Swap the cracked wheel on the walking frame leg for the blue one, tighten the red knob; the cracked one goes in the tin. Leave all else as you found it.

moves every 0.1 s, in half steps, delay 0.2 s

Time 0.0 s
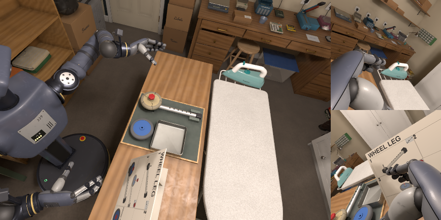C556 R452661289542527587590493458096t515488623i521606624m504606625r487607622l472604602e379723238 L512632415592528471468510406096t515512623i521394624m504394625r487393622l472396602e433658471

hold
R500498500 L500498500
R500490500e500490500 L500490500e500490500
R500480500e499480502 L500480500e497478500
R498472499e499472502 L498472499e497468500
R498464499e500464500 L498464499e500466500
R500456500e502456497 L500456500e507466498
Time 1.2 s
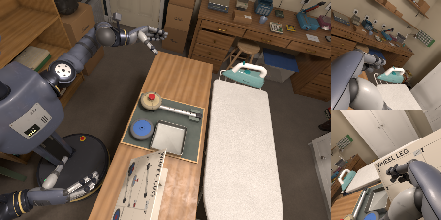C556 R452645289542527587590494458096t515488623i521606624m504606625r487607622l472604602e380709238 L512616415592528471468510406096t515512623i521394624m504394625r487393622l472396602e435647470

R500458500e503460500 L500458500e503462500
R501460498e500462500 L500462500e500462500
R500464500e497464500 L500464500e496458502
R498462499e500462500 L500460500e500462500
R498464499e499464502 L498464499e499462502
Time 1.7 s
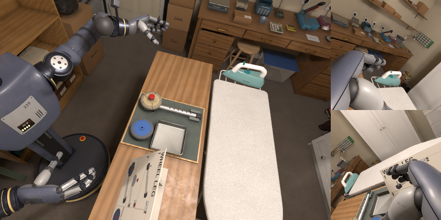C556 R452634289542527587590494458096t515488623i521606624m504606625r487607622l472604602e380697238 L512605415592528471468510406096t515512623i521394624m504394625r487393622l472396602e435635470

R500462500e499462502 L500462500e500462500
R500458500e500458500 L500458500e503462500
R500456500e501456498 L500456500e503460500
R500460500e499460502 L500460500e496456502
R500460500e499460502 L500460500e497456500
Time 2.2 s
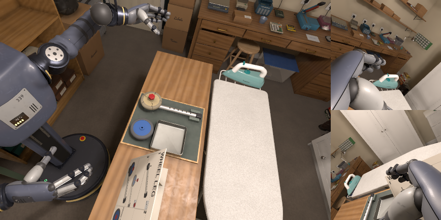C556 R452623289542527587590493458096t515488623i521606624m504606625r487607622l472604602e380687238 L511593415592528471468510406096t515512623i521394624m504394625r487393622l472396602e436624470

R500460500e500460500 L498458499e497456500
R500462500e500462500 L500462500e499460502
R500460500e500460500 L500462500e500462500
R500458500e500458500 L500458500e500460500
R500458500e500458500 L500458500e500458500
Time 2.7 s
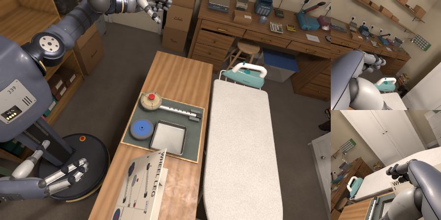C556 R452612289542527587590494458096t515488623i521606624m504606625r487607622l472604602e380675238 L512582415592528471468510406096t515512623i521394624m504394625r487393622l472396602e435613470

R498460499e497460500 L498460499e497458500
R498466499e495464504 L498464499e490452503
R499474502e491472506 L500472500e484450505
R499482502e495480504 L500482500e489468505
R500492500
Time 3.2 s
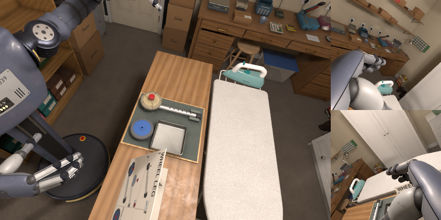C556 R452602289542527587590494458096t515488623i521606624m504606625r487607622l472604602e379664238 L511572415592528471468510406096t515512623i521394624m504394625r487393622l472396602e434601470

hold
hold
R500498500
hold
hold
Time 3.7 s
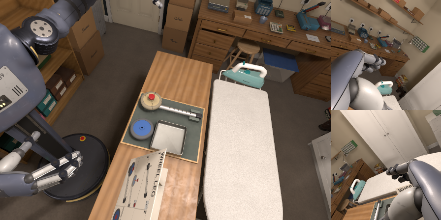C556 R452600289542527587590494458096t515488623i521606624m504606625r487607622l472604602e379662238 L512570415592528471467510406096t515512623i521394624m504394625r487393622l472396602e433597471

B501500507
B502500520
L500500503 B504500537
B506500551
R501498506 B507500560
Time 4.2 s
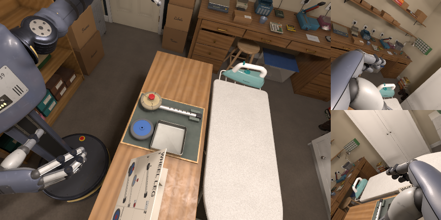C556 R455600292539527588592493462096t515488623i521606624m504606625r487607622l472604602e382662239 L509570421593528475471510405096t515512623i521394624m504394625r487393622l472396602e430597472

R502500504 L500500503 B507500565
B507500567
L497498500 B507500564
B506500555
B505500543
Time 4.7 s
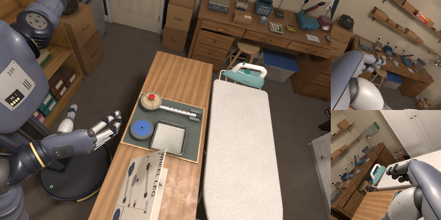C556 R471600316517527595599494485096t515488623i521606624m504606625r487607622l472604602e411662245 L492570453596528498495510401096t515512623i521394624m504394625r487393622l472396602e404596484

L501500496 B503500528
B501500512
R499498494 L502498494
hold
hold
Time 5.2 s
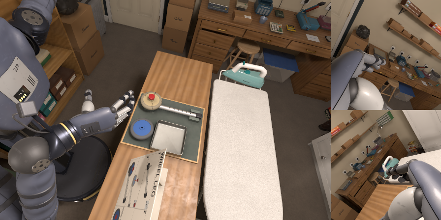C556 R476600328505527596600494496096t515488623i521606624m504606625r487607622l472604602e428662253 L481570467596528509506510401096t515512623i521394624m504394625r487393622l472396602e387596487

hold
R499500502
hold
hold
hold
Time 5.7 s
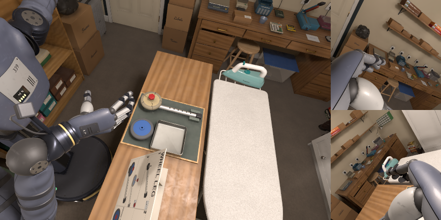C556 R475600327506527596600494496096t515488623i521606624m504606625r487607622l472604602e428662252 L482570467596528509506510401096t515512623i521394624m504394625r487393622l472396602e388597488

hold
Li501500500r500507501l500501500
Li502500500m501500500r500533498l502518507
Lm502500500r502561474l505549500
Li502500500r502554453l507562474
Lr504529453l505542454
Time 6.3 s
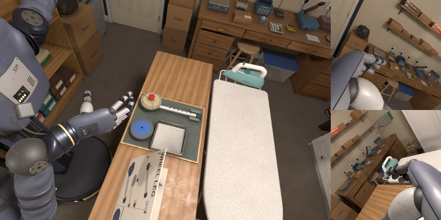C556 R475600327506527596600494496096t515488623i521606624m504606625r487607622l472604602e427662252 L482570467596528509506510401096t515512623i522395624m504394625r487406623l472401605e388597488

Lr502506474l503513462
Lr500501491l501500483
Lr500500495l501500494
Lr500500496l500500496
L505502496502502501500l500500498
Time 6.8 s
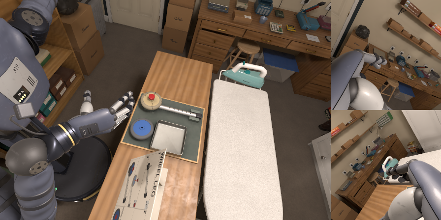C556 R475600327506527596600493496096t515488623i521606624m504606625r487607622l472604602e427662252 L482570467596528509506510401096t515512623i524395624m506394625r490460570l479461563e388597488

L511508491500504503500l500500499
L518514486502508504500
L527520480504512505500e511500498
L533528475504514508500e514504501
L538534468506518509500e520508500
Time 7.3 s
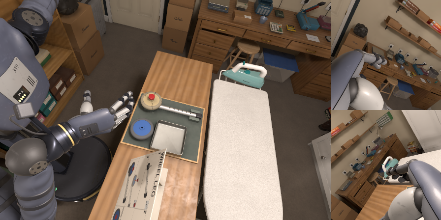C556 R475600327506527596600493496096t515488623i521606624m504606625r487607622l472604602e427662252 L484572465595530506503511401096t515512623i524395624m506394625r490460566l479461560e390598488

L543542462507522510500e524518500
L546550457506524512500e526518499
L547560453505526514500e526522499
L545566449503528512500
L542572446503530512500
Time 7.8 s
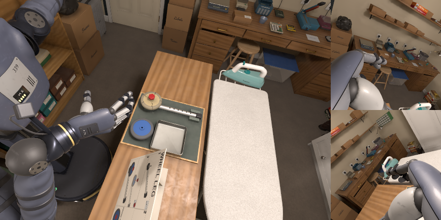C556 R475600327506527596600493496096t515488623i521606624m504606625r487607622l472604602e427662252 L495583455592539491483516403096t515512623i524395624m506394625r490460566l479461560e396601488

L537580445503530512500e522536496
Re504502501 L533588445502532514500e520548497
L527592446501532513500e515552493
L519596447499530512500e508552493
L509596450497530510500e498554493
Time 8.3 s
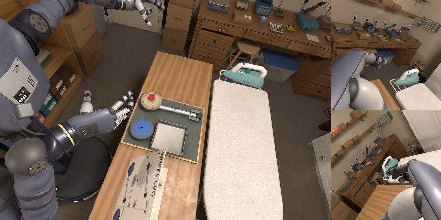C556 R475600327506527596600494496096t515488623i521606624m504606625r487607622l472604602e428662252 L506605439580551467454515412096t515512623i524395624m506394625r490460566l479461560e403612487

L500598456496528509500e489556492
L492600460496526509500e479558492
L486598465495524506500e470560490
L478594472494522505500e461556489
L469592478494518505500
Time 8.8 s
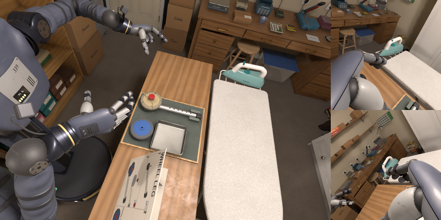C556 R475600327506527596600493496096t515488623i521606624m504606625r487607622l472604602e428662252 L508630426564556448433508426096t515512623i524395624m506394625r490460566l479461560e402628485

L463586483495516504500
L460582491496514502500
L456578495498510503500
L453572500498508503500
L452564505498506503500
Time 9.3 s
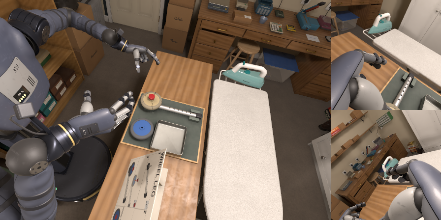C556 R475600327505527596600494496096t515488623i521606624m504606625r487607622l472604602e428662252 L500655419551556434420502440096t515512623i524395624m506394625r490460566l479461560e388641481

L451558509499506502500
L451552509
L452546512502502501500
L455540511502502501500
L459534512502502501500
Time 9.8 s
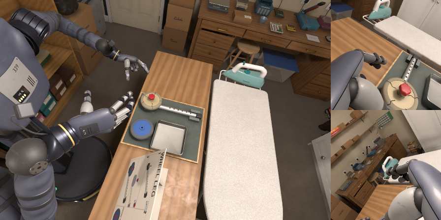C556 R475600327505527596600493496096t515488623i521606624m504606625r487607622l472604602e428662252 L486674420545556430416499446096t515512623i524395624m506394625r490460566l479461560e371645477

L462528512
L467522511503502500500
L474518508
L481512506502500501500
L488508503
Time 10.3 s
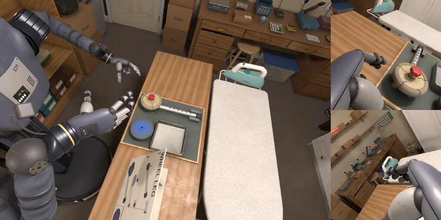C556 R475600327506527596600493496096t515488623i521606624m504606625r487607622l472604602e428662252 L473684424543557430415500447096t515512623i524395624m506394625r490460566l479461560e359643474

hold
hold
L500500500
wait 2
L514498491509500504500t500493501i500511501m500508500
L529498481517500510500t500488501i500515501m500512500
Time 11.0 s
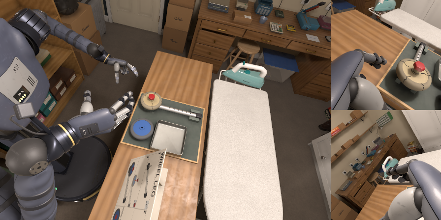C556 R475600327506527596600494496096t515488623i521606624m504606625r487607622l472604602e428662252 L471686425543558431415500447096t515512623i524395624m506394625r490460566l479461560e356642473

L542498473524500515500t500488501i500513500m500512500
L547498470527500517500t500488500i500511500m500512500
L550496469529500518500t500487500i500505500m500512500
L548496471530500517500t500494500i500505500m500510500
L547496473530500517500t500495500i500504500m500505500
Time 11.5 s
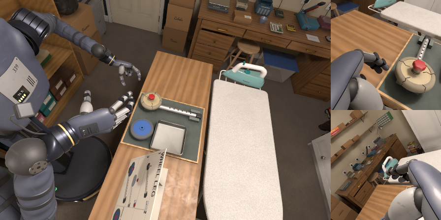C556 R475600327506527596600493496096t515488623i521606624m504606625r487607622l472604602e428662252 L477687420538571440415500447077t515500624i524410625m506406625r490460566l479461560e371647476

L547496473529500518500t500496500i500502500
L548494471527500517500t501485499i499507500m500506499r500499498l500500498
L551496468527500517500t500498500i500502500m500502500r500499500l500500499
L551496468530500517500i500499500m500499500l500500501
L549496467530502517500t499506500i500498500l500500501
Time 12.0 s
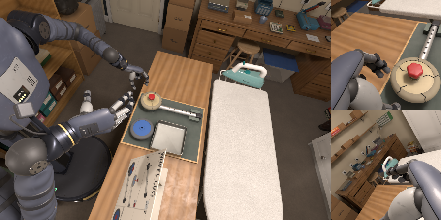C556 R475600327506527596600493496096t515488623i521606624m504606625r487607622l472604602e428662252 L491687413522591464415500447052t515486624i524419625m506419625r490460566l479461559e401656472

L549496467527500517500t500503500i500499500
L548498468527500517500
L543498472524500515500
L534498478519500511500
L518498489512500507500
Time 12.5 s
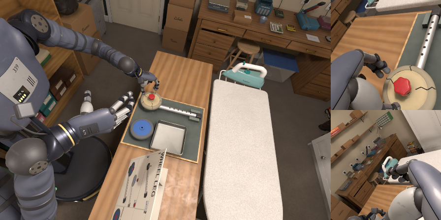C556 R475600327506527596600493496096t515488623i521606624m504606625r487607622l472604602e428662252 L505687405506599490415500447054t515488624i524419625m506418625r490459566l479461560e428663453

hold
hold
L499500502
L500500500498508499500
L500502500500546500500
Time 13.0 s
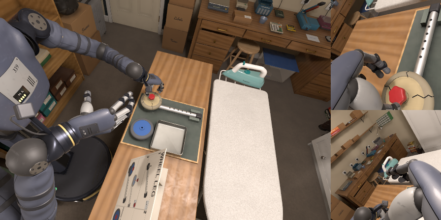C556 R475600327506527596600494496096t515488623i521606624m504606625r487607622l472604602e428662252 L509686402499600500415500447055t515488624i524419625m506418625r490459566l479461560e436662447

L497502500500588500500e463462577
L496502502498606499500
L496502502497608500500
L497502500497604500500e485440558
L500500497498600499500e505424548
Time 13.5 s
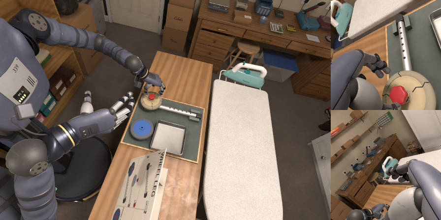C556 R476600327506527596600494496096t515488623i521606624m504606625r487607622l472604602e427662252 L509687402499600501401499489055t515488624i524419625m506418625r490459566l479461560e430655460

L500500500497594498500e518428530
L500498503496586499500
L499500504497586500500e531486485
L499502502499592502500
L500502497497596500500
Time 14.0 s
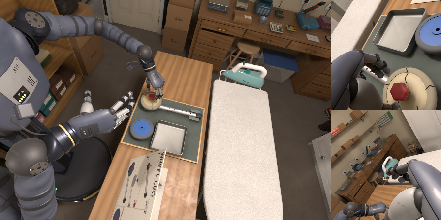C556 R475600327506527596600494496096t515488623i521606624m504606625r487607622l472604602e427662252 L508687402500600501440499580055t515488624i524419625m506418625r490459566l479461560e432640469

L500502497498602499500
L498502499500608500500
L498502499502610501500
L498502499502608501500
L497502500502608501500e561470420
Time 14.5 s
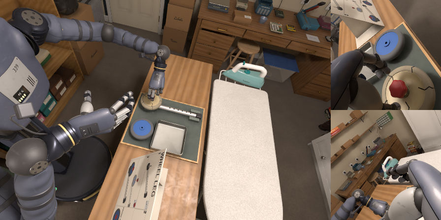C556 R475600327506527596600494496096t515488623i521606624m504606625r487607622l472604602e427662252 L508688402500600500530500595055t515488624i524419625m506418625r490459566l479461560e447640455

L497502500503608500500e554452433
L498500499501608498500e550436442
L499502502503604500500e535442452
L499512504503578500500
L499526502502548501500e510488475
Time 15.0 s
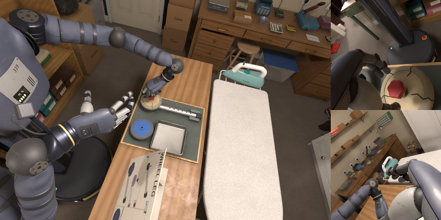C556 R475600327506527596600494496096t515488623i521606624m504606625r487607622l472604602e428662252 L507689401500600499597500523055t515488624i524419625m506418625r490459566l479461560e463630436

L497530500502534501500e505492484
L499524502500528500500e504498488
L500514500500516500500
L500504500
hold
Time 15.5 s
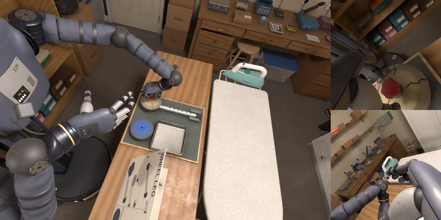C556 R475600327506527596600494496096t515488623i521606624m504606625r487607622l472604602e427662252 L507695402500600500596500473055t515488624i524419625m506418625r490459566l479461560e466626429

hold
L502500501500498500500t500495500i500504500m500504500
L502500501500496500500t500487500i500512500m500512500
L500500500500494500500i500512500
L500500500500488500500t500489500i500512500m500512500
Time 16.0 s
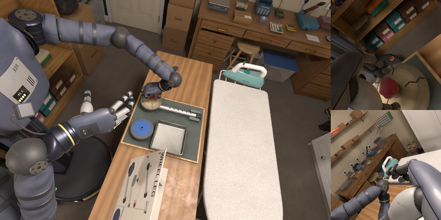C556 R475600327506527596600494496096t515488623i521606624m504606625r487607622l472604602e427662252 L507695402500600500596500471053t515487624i524419625m506419625r490459566l479461560e466626429

L500500500500452500500t500497499i500503499m500502499r500500499
L500500500500412500500t502481494i499509497m500508496r500500498l500500498
L500502503500396500500t505466487i497516495m500516493r500500497l501500497e478510553
L500500503498394499500t506461483i497518494m499522491r500500497
L501500498498394499500t508465484m498525490r500500497l501499497
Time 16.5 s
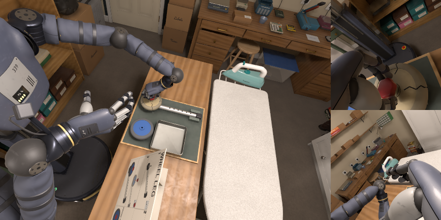C556 R475600327506527596600493496096t515488623i521606624m504606625r487607622l472604602e427662252 L507695402500600500600500509030t514475624i524432625m506428625r490459565l479461559e465628432

L504500495498394499500t511465484i497518494m498528489r499500497
L505500496500392500500t512465484r499500497l500500498e440500590
L504500498500392500500t507466484i498517494m499526489r500500497l500500498
L500500500500392497500t503467486i498515495m499522491l500500498
L497500500500396497500t501471489i498512496m499517494r500499497l500499498e435478572
